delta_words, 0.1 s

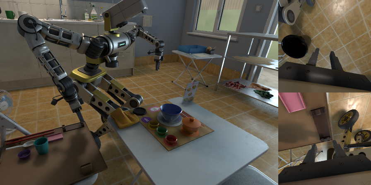R -298 514 775, 21 97 12, -50 0 86, 52. L 180 415 1438, 0 100 0, 36 0 93, 36. Base. Camera 1012, 2 41 91, 100 -4 0

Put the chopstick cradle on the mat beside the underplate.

R left 2 down 1 away 3 tipaway 0 L right 0 B500500500
